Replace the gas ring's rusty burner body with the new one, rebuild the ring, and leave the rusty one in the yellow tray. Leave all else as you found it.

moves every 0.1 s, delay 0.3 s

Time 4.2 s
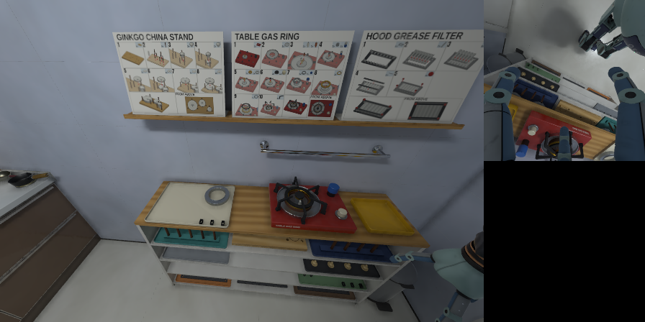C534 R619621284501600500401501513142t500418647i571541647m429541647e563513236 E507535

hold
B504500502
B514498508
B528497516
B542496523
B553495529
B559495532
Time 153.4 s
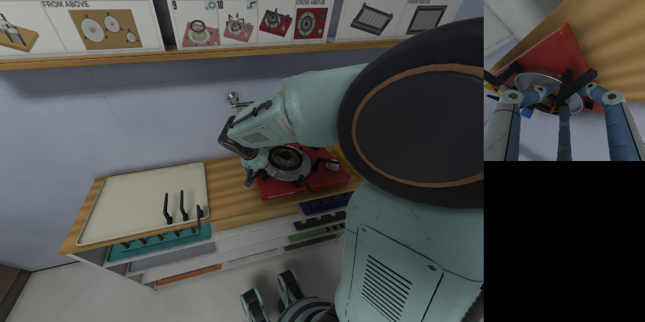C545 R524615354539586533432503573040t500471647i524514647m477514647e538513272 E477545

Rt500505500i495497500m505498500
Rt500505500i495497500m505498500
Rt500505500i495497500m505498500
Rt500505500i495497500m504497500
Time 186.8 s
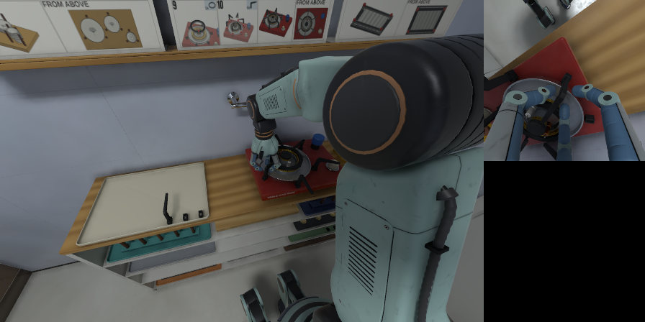C545 R527615357514599500432510573030t500476646i520512647m481511646e539516281 E477545

R526481504502512506500
R531490505502514508500
R533496505502515509500
R533500505501516509500
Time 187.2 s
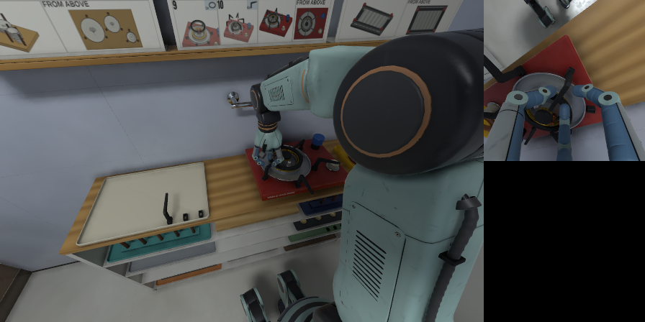C545 R531607358513599501434508575030t500477646i520512647m481512646e541514278 E477545

R533500505500516510500
R534500505500516510500
R533500505500516509500
R533501505500516509500
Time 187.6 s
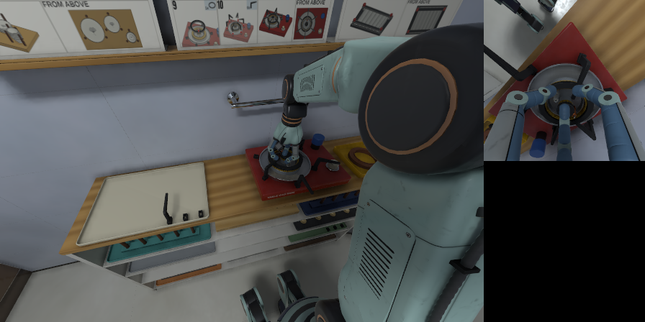C545 R544605360500600502452498588030t500477646i520512647m481512646e546513277 E477545

R533501505500516509500
R533500505499516510500
R533500504499516510500
R533501504499516510500
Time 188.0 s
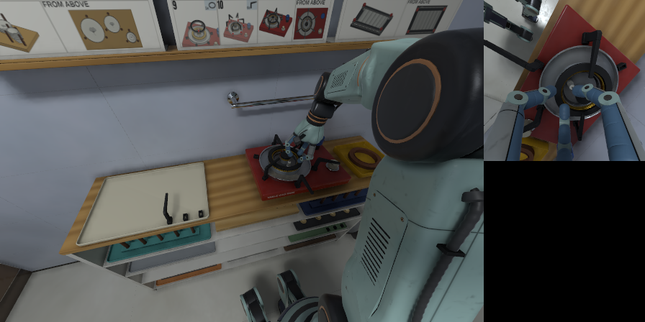C545 R558605362485599503476493597030t500477646i520512647m481512646e550514279 E477545

R533501505499515509500
R533502505499515509500
R533502504498515510500
R530502504498514509500
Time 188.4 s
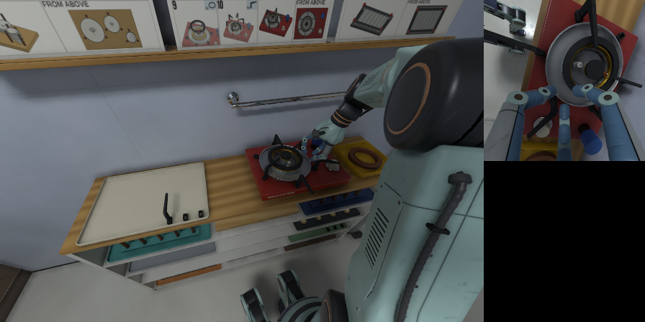C545 R572605363472596508501492600030t500477646i520512647m481512646e557516284 E477545

R525502504498512508500
R514502502498507505500
hold
hold
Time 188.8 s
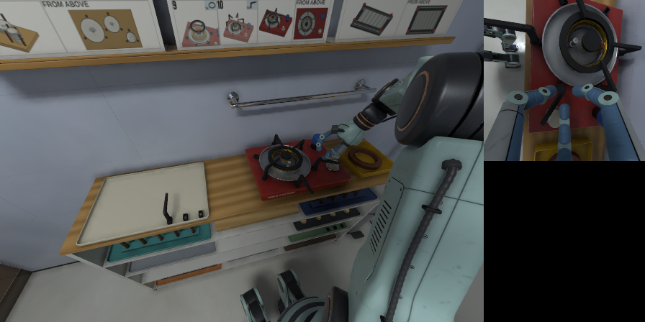C545 R586605365460591513523497597030t500477646i520512647m481512646e566520289 E477545

hold
R495509501
R491518503499499500500
R490521502
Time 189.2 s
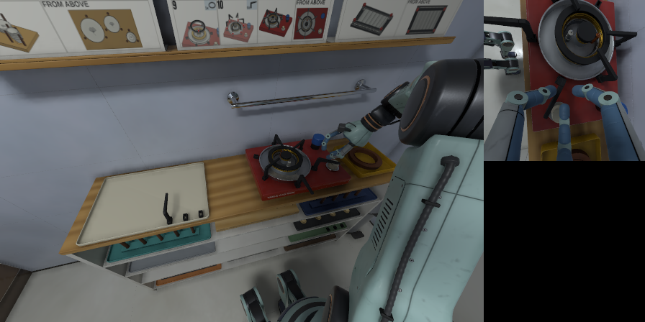C545 R589606366457589514529500596030t500477646i520512647m481512646e569522290 E477545

R493519501t500505500i495497500m504498500
R496512500
Rt500505500i495497500m504498500
R500501500t500505500i495497499m504497500
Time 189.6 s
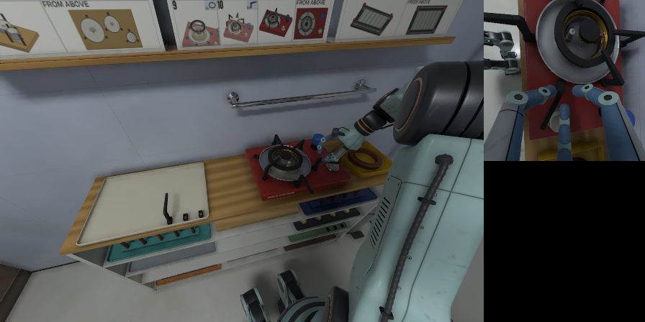C545 R586612367457589512529501596030t500477646i520512647m481512646e568523292 E477545

Rt500505500i495497499m504497500
Rt500505500i495497500m504497500
Rt500500499m504498500
Rt500499500i495497500m502499500
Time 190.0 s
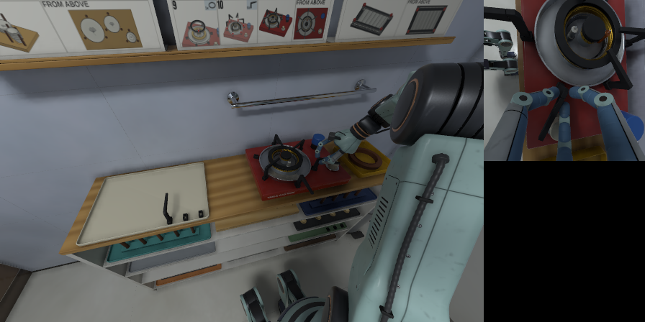C545 R585615367457589512529500596018t500483647i514508647m485509646e568523293 E477545

Ri495496500m499500500
Ri494496499m499500500
Rt500504498i496497497m504498498
Rt500510495i489493492m512493494
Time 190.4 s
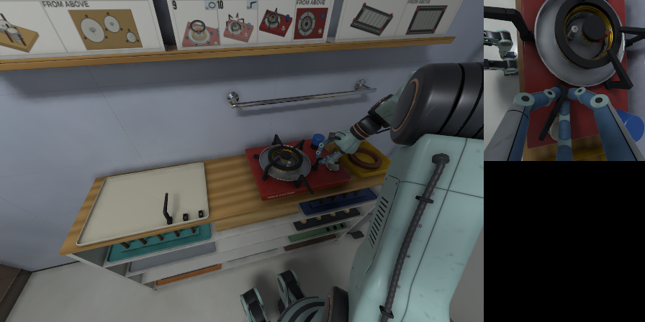C545 R585615367457589512529500596011t500484647i510507647m489507647e568523293 E477545

Rt500516492i483489487m518489489
Rt500517491i482488486m517489488
Ri483488487
R500498500m516490489
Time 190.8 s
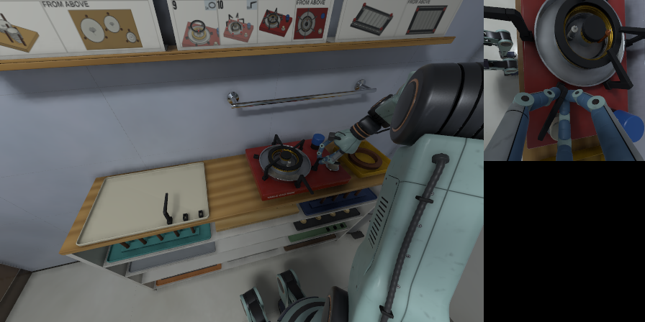C545 R585615367457589512529500596006t500485647i505505646m492505645e568523293 E477545

R500493500499501500500
R501487500
R501483500i486488489
R499482500i485488488
R490481502500500499500
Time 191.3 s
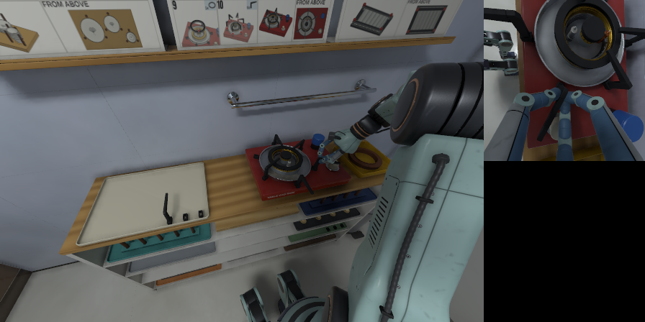C545 R585614367457590512529501596001t500486646i503504645m495504644e568523293 E477545

R480479505501500498500
R466479509503500496500
R455481512504500494500
R449485513504500493500
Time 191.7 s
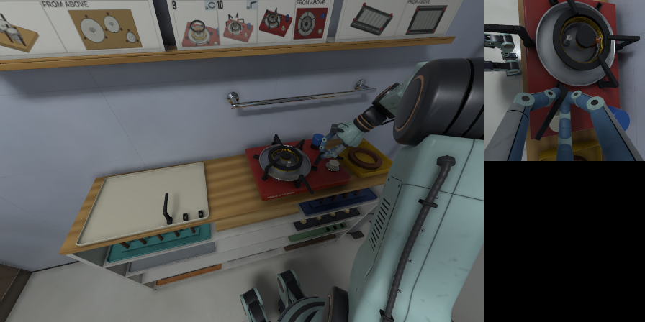C545 R584607367458590512529501596001t500486646i503504645m495504644e566521290 E477545

R449490514504500493500
R449495513503500493500
R448499513504499493500
R448503513506499494500
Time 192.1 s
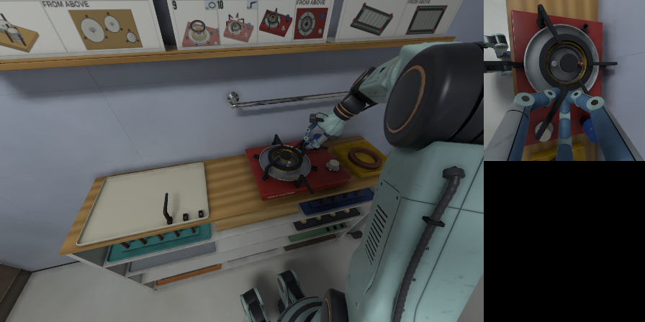C545 R566599372465592517529494595001t500486646i503504645m495504644e557517285 E477545

R448509512507500494500
R451515511505500494500
R455519511503500494500
R464518511501500495500
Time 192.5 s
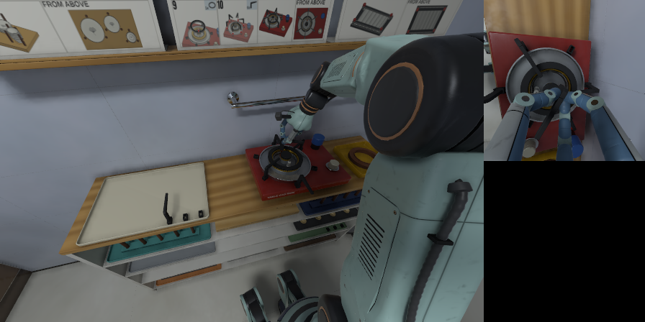C545 R544598378475594522527485595001t500486646i503504645m495504644e549515282 E477545

R474514509500500496500
R487507505
R496502501
hold
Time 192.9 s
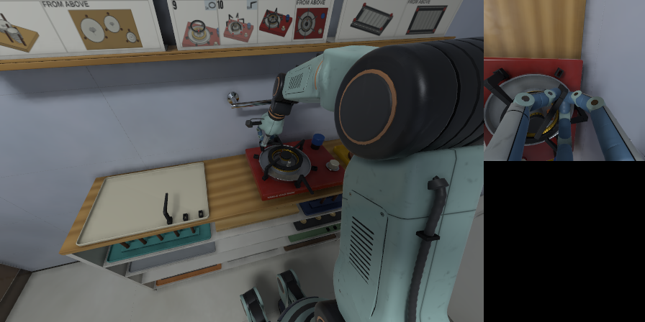C545 R525606384484595527526478594001t500486646i503504645m495504644e543518285 E477545

hold
hold
R499502498500499500500
R498503497500498499500
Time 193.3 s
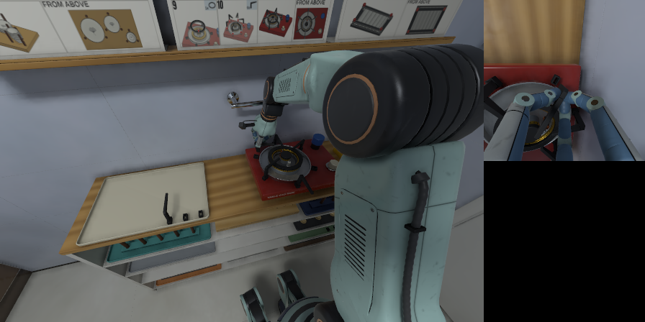C545 R522607385486595527525477594001t500486646i503504645m495504644e542519287 E477545

R497504497500497499500
R497504497500497499500
R498503497
R499502499
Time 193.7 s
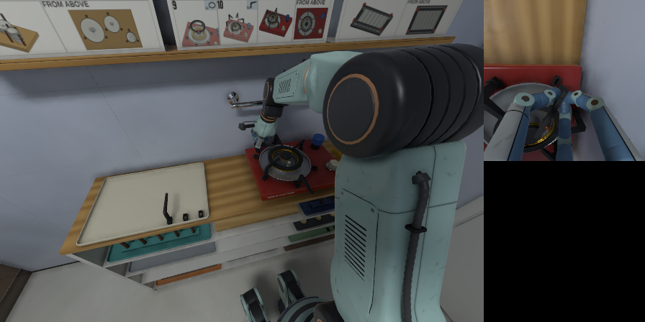C545 R521608384486595527524477594001t500486646i503504645m495504644e542519287 E477545

R500502500
R500503500
R500503500
R500502500
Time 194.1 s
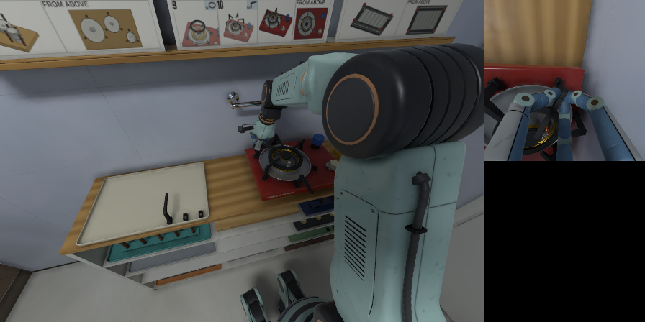C545 R520610383486595526521477595001t500486646i503504645m495504644e541519287 E477545

R500502499
R500502499
R500499500
R500499501
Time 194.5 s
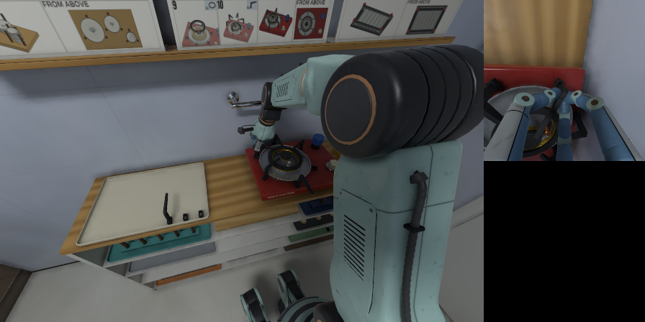C545 R520611383486595526521477595001t500485646i503504645m495504644e541519287 E477545

hold
hold
hold
hold
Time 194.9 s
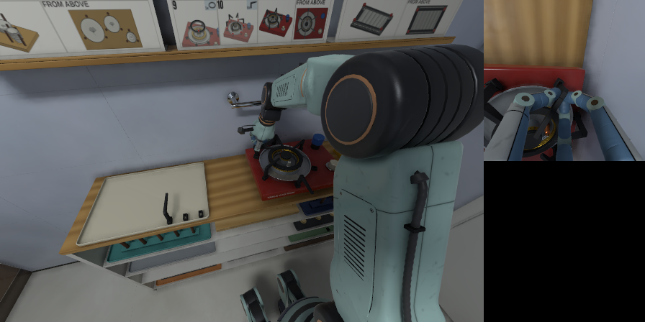C545 R520611383486595526521477595001t500486646i502504645m495504644e541519287 E477545

R497500498498500501500
R494500498497500503500
R496501500496500505500
R500501502494500507500
R504502504492500508500
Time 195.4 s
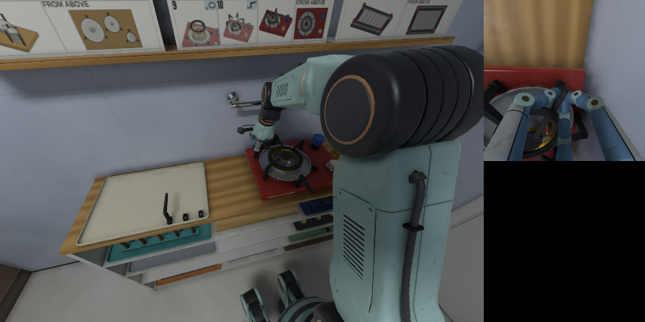C545 R519611383485596524522479595001t500485646i502504645m495504644e541519288 E477545

R507503506491500510500
R508503506493500509500
R508503505495500507500
R505502503497500504500
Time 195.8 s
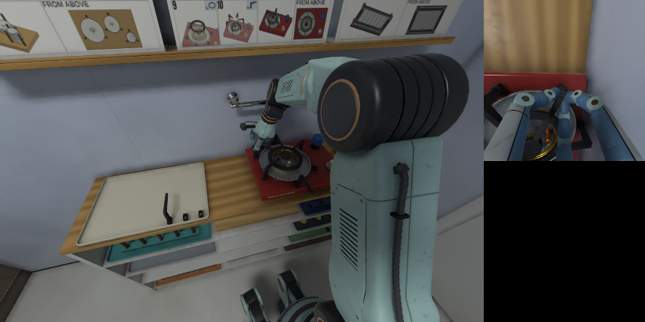C545 R520612384475596515523491597001t500485646i503504645m495504644e542522292 E477545

hold
hold
hold
R500501501
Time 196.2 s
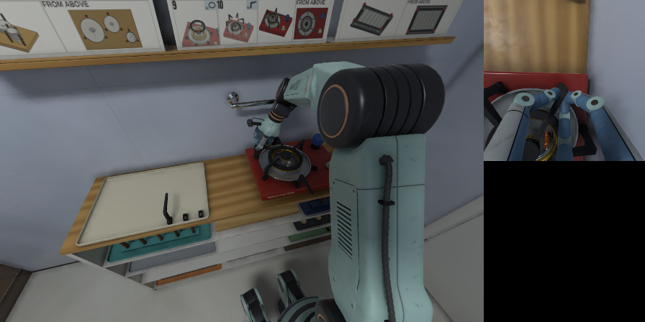C545 R522613385467594509524499597001t500485646i503504645m495503644e545525297 E477545

R501503501500499499500
R501505501
R501505501t500512494i489491491m511493493
R501503501t500504498i496497497m504498498
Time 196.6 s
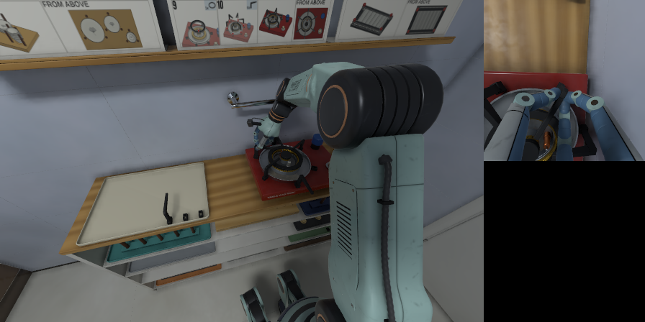C545 R522613386467594509524499597001t500485646i502504645m495504644e545526298 E477545

Rt500499500i501501500m499500500
Rt500497500i503501500m497501500
Rt500496500i504502500m496502500
Rt500490500i513506501m490506501
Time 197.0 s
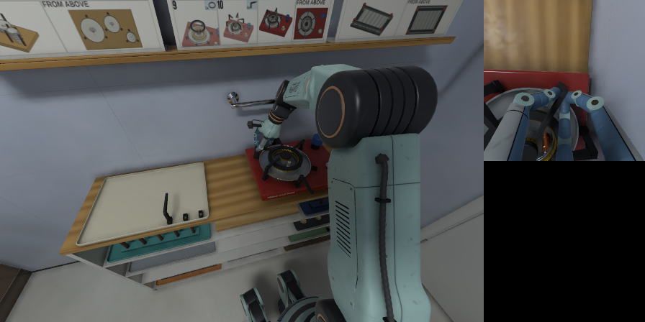C545 R523615386467594509523499597003t500484647i503505645m494504644e545526299 E477545

Rt500493500i513506501m490506502
Rt500498500m491505502
hold
hold
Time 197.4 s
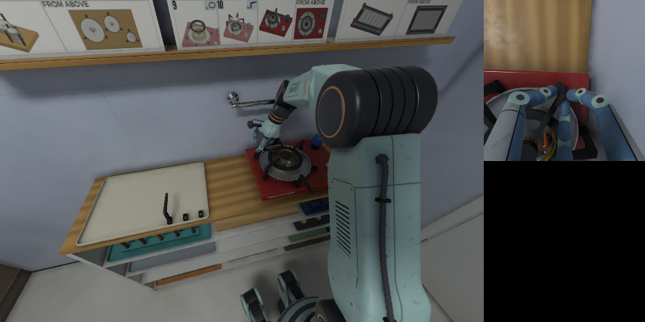C545 R523615386467594509523499597020t500476647i512509646m487508645e545526299 E477545

R501498500i502500500
R508490498
R514480496
R511476490501502500500
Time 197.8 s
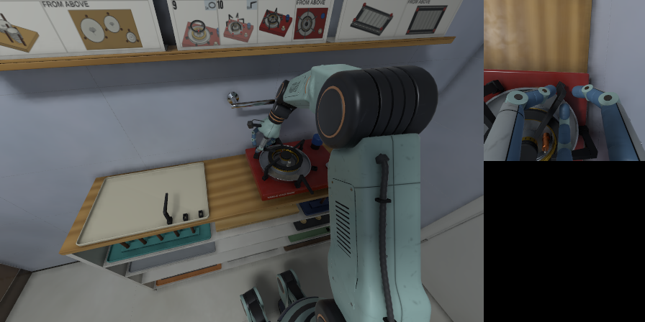C545 R523615386467594509523499597029t500476647i519512646m481511646e545526299 E477545

R502478485501505500500
R483487477499509499500
R465497472497512497500
R456501470494514496500
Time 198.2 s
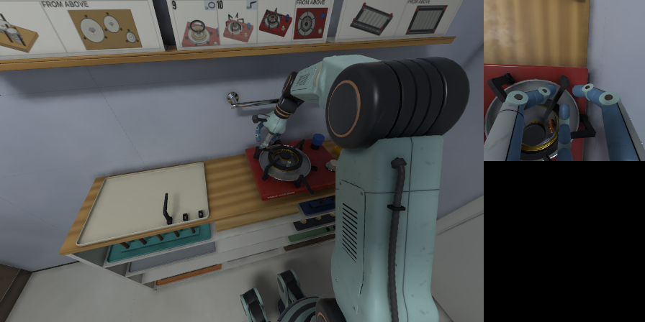C545 R527606383467594511525498597030t500477647i520512646m481511647e546523295 E477545

R456500470492515495500
R456500470490514495500
R457500470490514495500
R456502470490515495500
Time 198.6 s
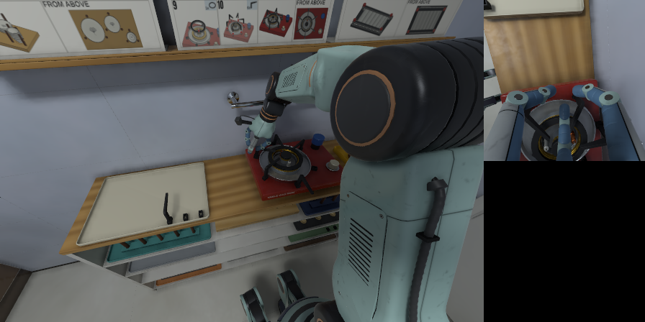C545 R512605371474596511543502590030t500477647i520512646m481511647e543517284 E477545

R456504470490514495500
R457506470491514494500
R457508471492515494500
R457510471493514494500
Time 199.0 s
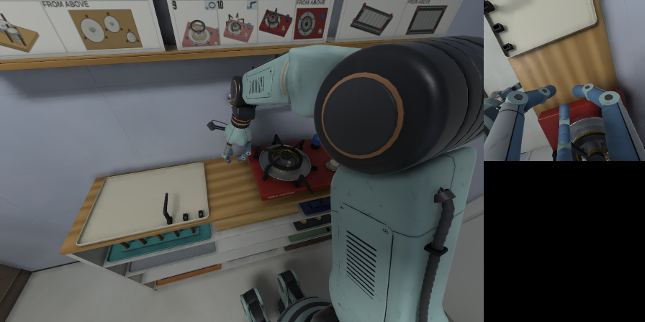C545 R493605358483598502562509578030t500477647i520512646m481511647e537516281 E477545

R457511471493514493500
R457511471493514493500
R457512470493515493500
R457512470494515493500
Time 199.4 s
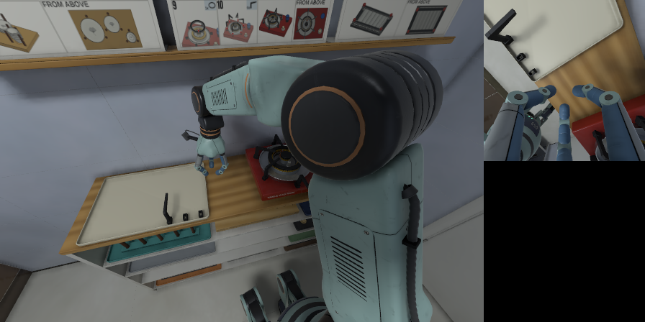C545 R475609345492599493578510562030t500477647i520512646m481511647e529519282 E477545

R458511471494514493500
R458511472494514493500
R460512473494513493500
R467510477494511495500
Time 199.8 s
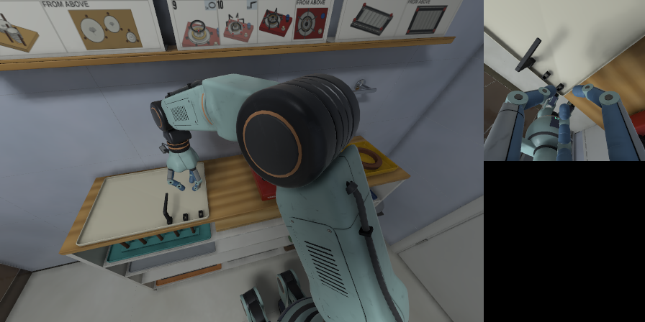C545 R456614332501599485590506543030t500477647i520512646m481511647e518525285 E477545

R477507484496508497500
R488503492498504498500
hold
hold
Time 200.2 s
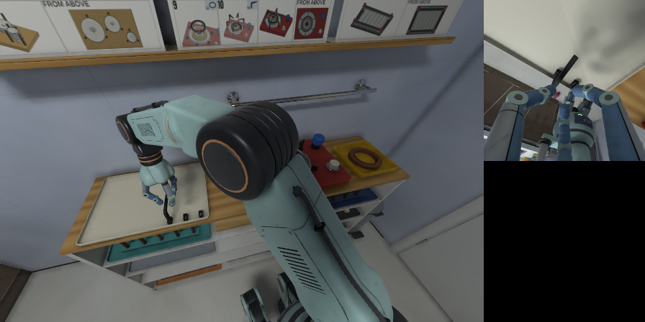C545 R441618322506597476597500526030t500477647i520512646m481511647e505534287 E477545

hold
hold
R501508497500501501500
R502516494
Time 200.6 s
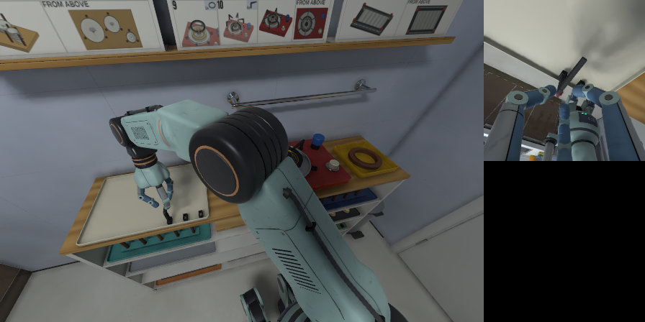C545 R439619320507597475597499524030t500477647i520512646m481511647e502536287 E477545

R502518494500501501500
R501515496t500506500i496498500m504497500
R500510498
Rt500506500i496498500m504497500
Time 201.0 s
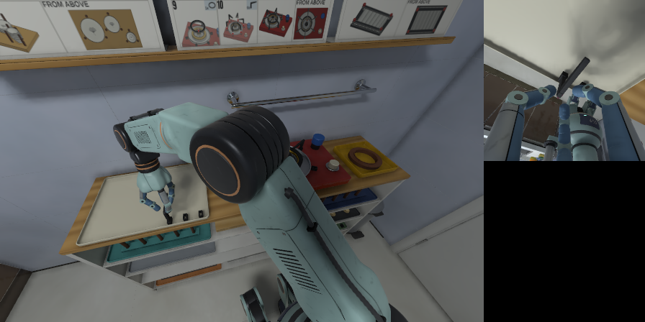C545 R439623319506597475597500523030t500477647i520512646m481511647e503535287 E477545

R500501500t500506500i496498500m505497500
Rt500506500i496498500m505498500
Rt500506500i496497500m505498500
Rt500500499i496497500m505497499
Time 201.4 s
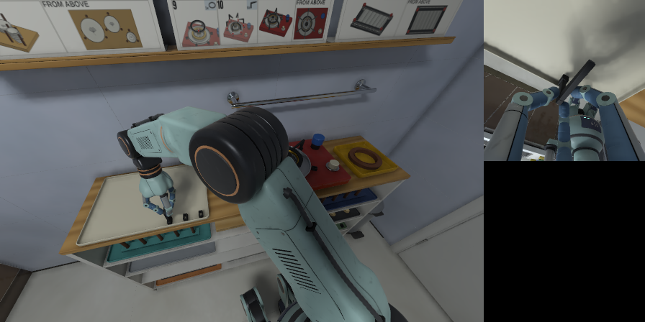C545 R439627318505597475597500523020t500483647i516510646m485509647e502536287 E477545

Ri500499500m505496499
Rm505496499
Rm505496500
Rt500504498i496498498m503497497
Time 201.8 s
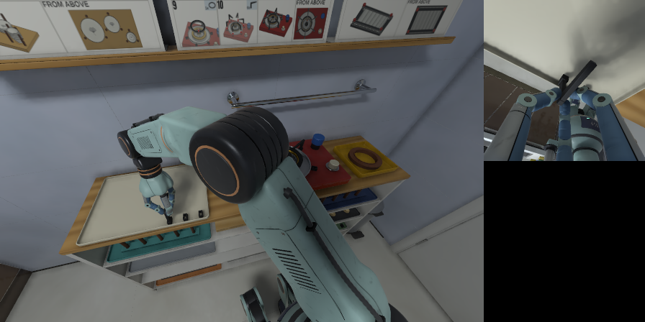C545 R439627318505597475597500523012t500486647i513508647m489507647e503536287 E477545

Rt500510496i488493494m510493493
Rt500516492i481490489m516489487
Rt500517491i484490489m516488487
Rt500517491i487490491m515488488
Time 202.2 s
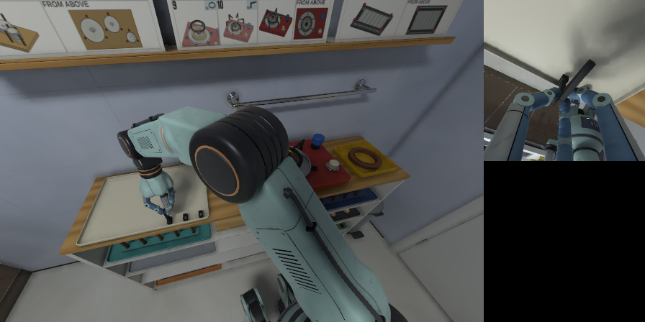C545 R439627318505597475597500523009t500485647i511507646m493506647e503536287 E477545

R500498500
R500493500i488490491m514487489
R500487501
R500483500
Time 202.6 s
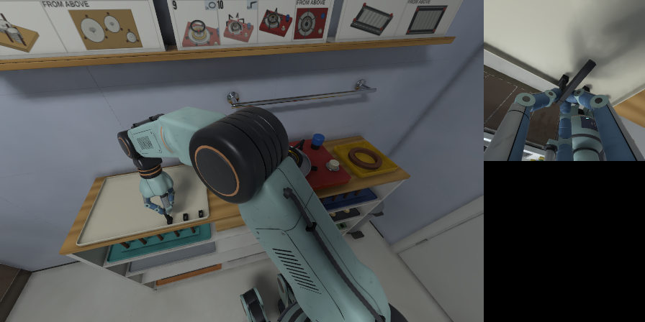C545 R439627318505597475597500523003t500487646i507505644m495505645e503536287 E477545

R501481501
R508481506501498500500i489489491m513487489
R518482514502496499500
R529484522503493499500
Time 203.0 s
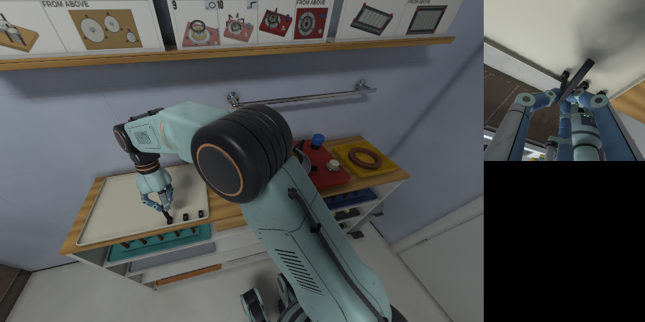C545 R439621318505597475597501522003t500486646i507505644m495505645e503534286 E477545

R537486528504491499500i489489492m512486490
R542486531504490499500
R543486531504490498500
R543486530504490498500
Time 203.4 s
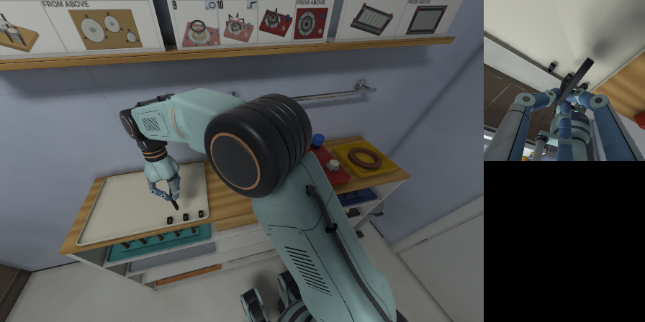C545 R449614325508597479595499530003t500486646i507505644m495505645e508531286 E477545

R544486528504490498500
R547485522504490497500i490489492m511485490
R550485515503489497500
R551485512502489497500
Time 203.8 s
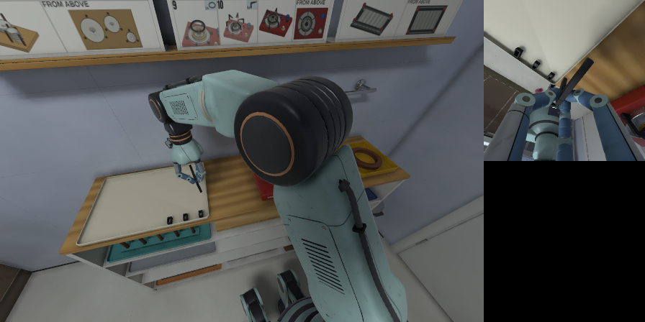C545 R468608338512598486590495544003t500486646i507504644m495504645e517526286 E477545

R552485511502489496500
R551486511502489496500
R551486510502490496500
R552486511502490496500
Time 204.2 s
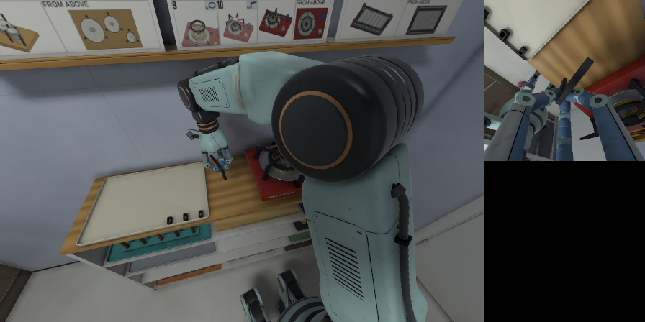C545 R489602345517598492582490557003t500486647i507504644m495504645e527520283 E477545

R552487511502489496500t500518490i491489493m510485490
R552491511501489496500
R553495511501489495500
R553500513499489495500
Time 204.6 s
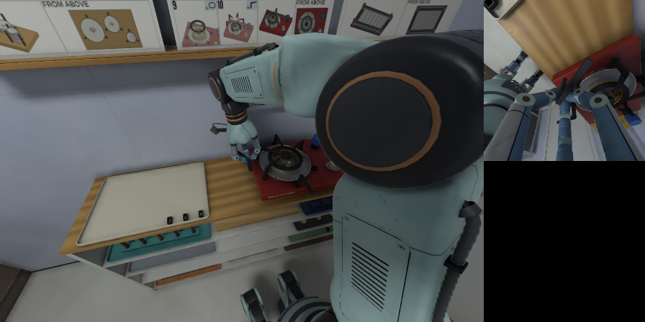C545 R512596350523597498571484569003t500486647i507504644m495504645e536515277 E477545

R552504514496489494500
R552508515497489494500i492489493m509484490
R551511514499489495500
R551512512500490495500
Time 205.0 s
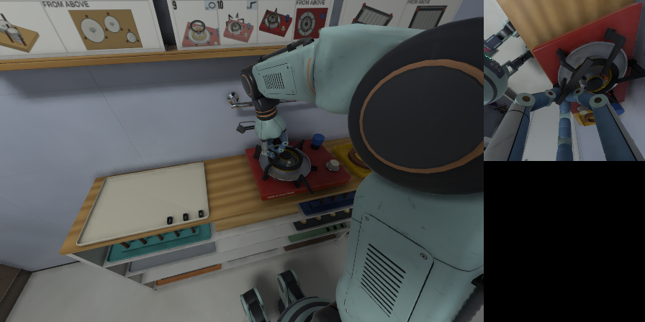C545 R535594355529596502558481579003t500486647i507504644m495504645e541513273 E477545

R552513513501490495500
R550516514501490495500
R546518513500490496500t500519489i493489494m508484491
R537518511500492497500
